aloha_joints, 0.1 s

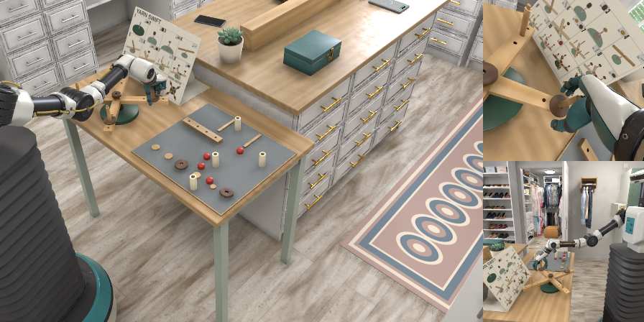R joints 51 -3 41 8 -56 -16, 693 -171 888, 0 0 -100, 96 27 0, 65, tips 15 6 124, 24 87 126, 6 86 125, -10 40 59, -22 40 54. Torso joints 407. Base. Camera -628 -1217 2088, 66 32 -69, 45 -89 2
[0.896, -0.053, 0.724, 0.133, -0.982, -0.286, 0.68, 0.015, 0.006, 0.124, 0.024, 0.087, 0.126, 0.006, 0.086, 0.125, -0.010, 0.040, 0.059, -0.022, 0.040, 0.054, 0.407, 0.000, 0.000, 0.000]

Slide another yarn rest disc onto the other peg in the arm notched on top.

[0.896, -0.053, 0.724, 0.133, -0.982, -0.286, 0.68, 0.015, 0.007, 0.124, 0.024, 0.087, 0.126, 0.006, 0.087, 0.125, -0.010, 0.040, 0.062, -0.021, 0.039, 0.058, 0.407, 0.000, 0.000, 0.000]
